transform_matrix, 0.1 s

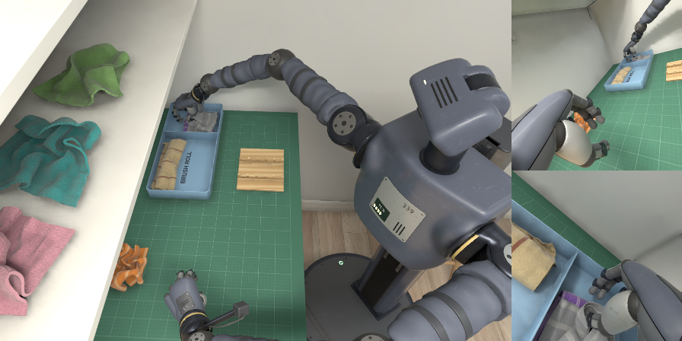R 327 -843 831, 2 -10 -100, 80 -60 7, 24, tips 15 27 124, 23 66 126, 6 66 125, -10 41 66, -21 39 60. L 586 -133 966, -23 -39 -89, -11 92 -38, 24, tips 14 -27 124, 24 -66 125, 7 -66 125, -10 -40 66, -22 -40 59. Base. Camera 630 231 1840, -32 -54 -78, -86 51 0
right matrix: 0.601 0.799 0.016 0.327 0.796 -0.597 -0.097 -0.843 -0.067 0.071 -0.995 0.831; gripper: 0.024; thumb: 0.015 0.027 0.124; index: 0.023 0.066 0.126; middle: 0.006 0.066 0.125; ring: -0.010 0.041 0.066; little: -0.021 0.039 0.060
left matrix: -0.966 -0.113 -0.233 0.586 -0.013 0.920 -0.391 -0.133 0.259 -0.375 -0.890 0.966; gripper: 0.024; thumb: 0.014 -0.027 0.124; index: 0.024 -0.066 0.125; middle: 0.007 -0.066 0.125; ring: -0.010 -0.040 0.066; little: -0.022 -0.040 0.059
base: 0.000 0.000 0.000

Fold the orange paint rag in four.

right matrix: 0.603 0.797 0.034 0.332 0.795 -0.596 -0.117 -0.840 -0.073 0.098 -0.993 0.832; thumb: 0.015 0.027 0.125; index: 0.023 0.066 0.125; middle: 0.007 0.066 0.125; ring: -0.010 0.041 0.065; little: -0.021 0.040 0.060
left matrix: -0.966 -0.113 -0.233 0.586 -0.013 0.920 -0.392 -0.133 0.259 -0.375 -0.890 0.966; thumb: 0.015 -0.028 0.124; index: 0.024 -0.067 0.125; little: -0.021 -0.040 0.058
